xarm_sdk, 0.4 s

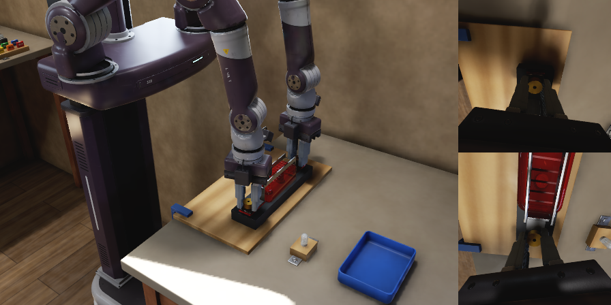R 412 -80 64, -1 0 -100, 95 30 -1, 24. L 410 144 65, -1 0 -100, 99 -11 -1, 24. Base. Camera 903 -773 723, -52 67 -53, 80 60 -3
right.set_servo_cartesian([411.7, -79.9, 64.1, -179.7, -0.1, 107.5])
right.set_gripper_position(217)
left.set_servo_cartesian([410.3, 144.3, 65.5, -179.5, 0.2, 83.5])
left.set_gripper_position(216)
base.move(0.0, 0.0, 0.0)

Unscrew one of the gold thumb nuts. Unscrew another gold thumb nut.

right.set_servo_cartesian([410.0, -79.7, 64.3, -179.8, -0.4, 160.1])
right.set_gripper_position(131)
left.set_servo_cartesian([408.9, 145.1, 65.6, -179.4, -0.8, 135.5])
left.set_gripper_position(131)
base.move(0.0, 0.2, 0.0)
